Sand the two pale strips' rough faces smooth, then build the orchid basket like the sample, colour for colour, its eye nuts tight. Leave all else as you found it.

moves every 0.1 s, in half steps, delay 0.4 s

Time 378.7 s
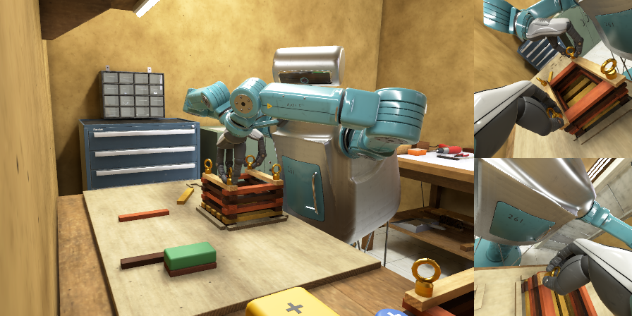C511 R511551505499600501594501466010t516536623i521559624m504562624e463508576 L498551458500600500544500410009t517464624i522440626m504442625e572511411

R503498497498578500500t500506499i499497499m500497499e560408517 L500500502500578500500t498495499i499507498
R503498497500566500500e547434502 L502498502498566500500t498496498i499506498m500502499
R503498497500546498500t501503499i500499500m500498500e524470495 L500498502498546500500t499497499i500503499m500501500
R501496496500524498500t501501499i501500500m501500500e503494495 L500496500500522500500t500499499i500499500m500500501
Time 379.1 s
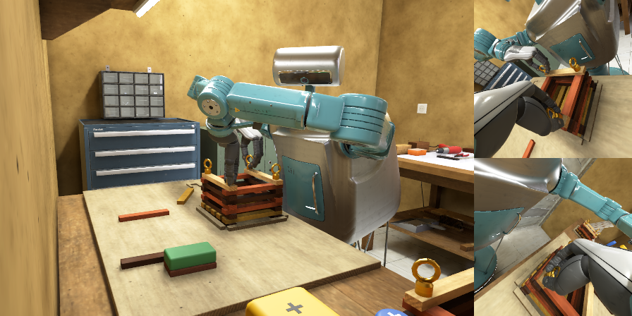C511 R511551505500600500556501417010t516535623i522559624m504561624e468495589 L498551457500600500483500401009t516465624i522440626m504442626e557513416

R500498498498494500500t501500500i500501500m501501500e477528501 L500496500500492500500t500499500i500498500m500499500
R500498502500462500500t500500499i500502500m500502500e457556507 L500498498500462500500t500500499i500498500m500498500
R497502505500436500500t500499500i500503500m500503500 L498500498500436500500t500501500i500498500m500498499
R495502503500420500500t500498500i500503500m500503500 L501500496500420500500t500502500i500497500m500497500e562492460
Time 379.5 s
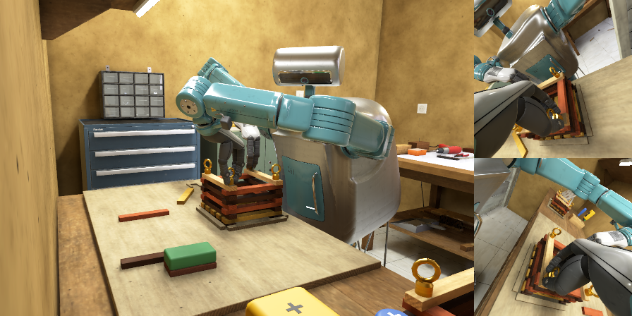C511 R512551505500600500513501401011t515534624i521558624m504561625e477480590 L498551458501600500439500420010t516467624i521441626m504442625e546513423

R496500501500412500500t500490500i500509500m500507500 L503500497500412500500t500508500i500492499m500490499
R496500499502406500500t500491500i500509501 L504500499500406500500t500509500i500489499m500489499
R497502497500402500500e483564431 L504502501500402500500i500493500m500492500e583490467
R497502497500400500500t500497501i500503501m500502501 L504500501500402500500t499504500
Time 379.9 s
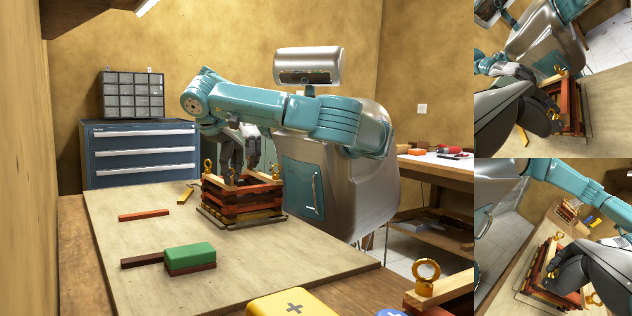C511 R512550505500600500534500406014t516533624i521560624m505563625e470491591 L498551457501600500459500409014t516468624i522438626m504440626e551513420

R498500498500402500500 L504500501500402500500e575478484
R499500496500402500500 L503500503502402500500
R501500496500402502500 L503500505502404502500m500501500e553464501
R501504496500406502500e531500415 L501500504500406500500
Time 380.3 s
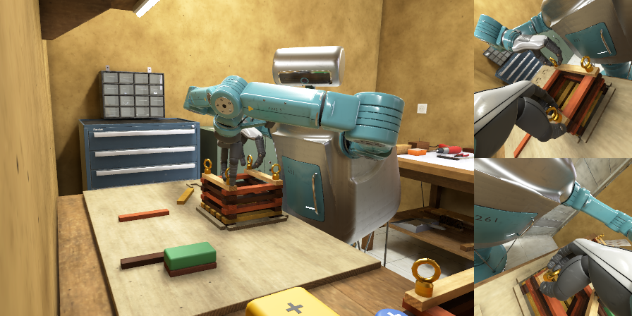C511 R511551505500600501585500448031t515524624i522570625m505570625e463508581 L498551457501600500525499403033t516476624i522428625m504429625e567511412

R500504498500412502500t500505500i500496500m500496500 L499500504500412500500t500496500i500503500m500504500
R502500500500422502500t500511500i500490500m500490500e532494439 L497500505502422500500t500490500i500509500m500509500
R503500503500436502500t500513500i500488500m500487500 L495500503500436502500t500488500i500512500m500512500
R502500502500464502500t500505499i499496499m500498499 L496498501500462500500t500494500i500507500m500505500
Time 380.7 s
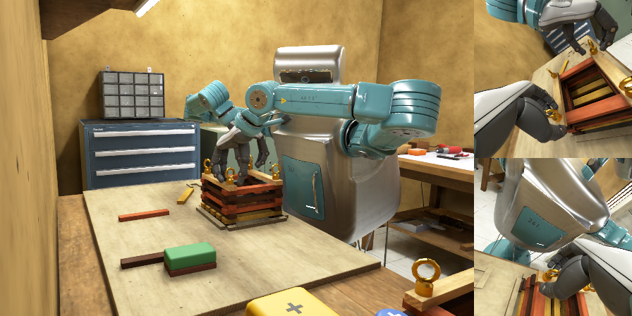C511 R511550504501600500599499517034t515522625i522571626m505571626e465515562 L499551458500600500582499443035t515478624i522428625m504428625e581505410

Rt501509497i499495498m500498498 L498498502500486500500t500496499i499503499m500501499
Rt501514495i499493497m500498498 Lt501494497i499503498m500502498
Lt501489496i499506497m501504498
R502500500t501513496i500492497m500497499 Lt500495498i500503499m500502499
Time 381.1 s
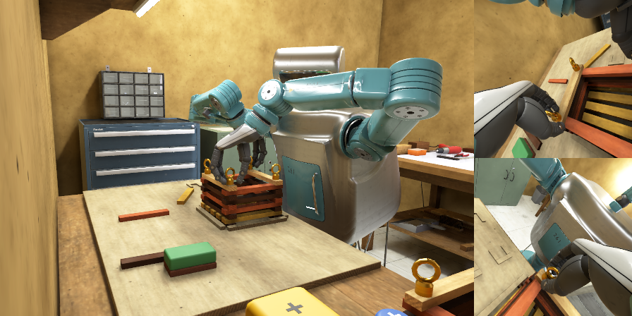C511 R511551504501600500574499568016t515531625i522562626m505562626e472514549 L498551458500600500600500496018t515470624i522436626m504437626e581497414

Lt500495499i500504499m500502499
R502500500500508500500 L500498498500508500500
R500500500500530500500 L502498498500530500500
R498500498500552500500t500511497i499494498e479492538 L505500497500552500500i500505499m500503500e518524485
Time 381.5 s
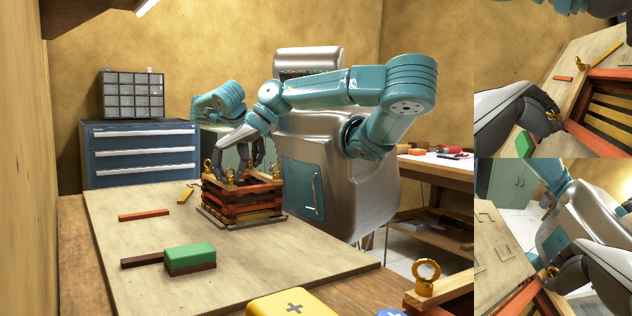C511 R511551504500600500570500571011t516533624i521560625m505559624e472514548 L498551459500600500600500502011t516465623i521439624m504439625e580496414

R498500498500570500500t501508498i499495499m500501500 L505500495500570500500t500493498i500506498
R498498500500580500500 L505500495500580500500t499492498i499508498m501504499
R500498502500584500500m500499500e471492577 L503502495502584500500t499492497i499509497m501505498
R500500502500586500500t503508498i499493498m500498500 L501500494502586500500
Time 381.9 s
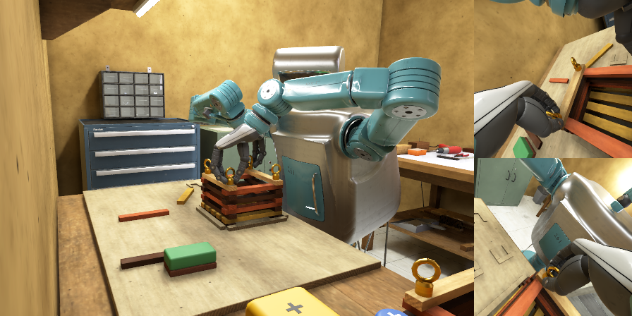C511 R511551504500600500579500561011t515534624i521560624m505559624e471514550 L498551459500600500599500488011t516465623i521439625m504439624e581498413

R500500500500586500500t503509497i499491497m500497499e485474579 L501500494500586500500
R500500500498584500500t504511497m500497499 L501500494500586498500
R500498502498584500500i500491497 L499500494500586498500
R500500502500584500500e507454571 L499502496500586500500e430512519
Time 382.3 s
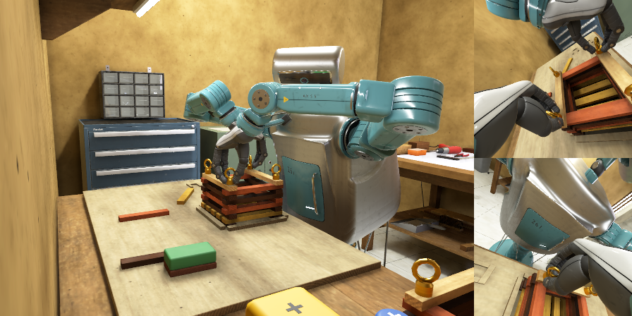C511 R511551504499600500600501507011t514535624i521561625m504560624e466513563 L498551458500600500577500436010t516463623i521438625m504439625e581505411

R502500500500584500500 L499502496500586500500
R502498500500584500500 L499500496498586500500
R502498500498586500500e545410539 L498500498498586500500e424500537
R504498499498582500500 L498500498498580500500
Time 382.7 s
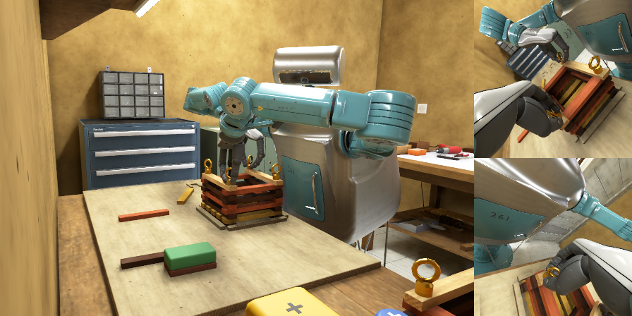C511 R511551505500600500585500447010t514535624i521561625m504560624e463507579 L498551457500600500525500403010t516463623i521438625m504438625e570511411

R504498499500570500500 L500500500498570500500
R503498497500550500500t503507498i499494498m500498499e534454495 L500500500498552498500t499496499i500505499m500504499
R501496496500526500500t500501500i500499500m500499500e507490495 L502498500498526500500t500499500i500501500m500501500
R500496498500500500500t500499500i500501500m500501500e482522500 L500498498500498500500t501500500i500498500m500499500
